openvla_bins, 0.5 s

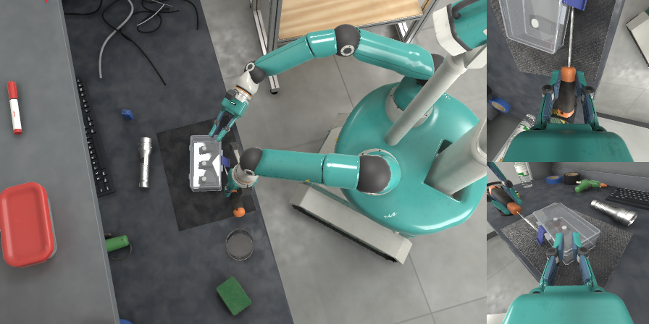R -85 -86 1444, -53 85 -1, -84 -52 17, 14. L -29 85 1373, -23 37 90, 94 -13 30, 26. Camera 1422, -1 -30 -95

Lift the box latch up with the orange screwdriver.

128 128 128 128 128 128 38 134 120 118 128 128 128 0
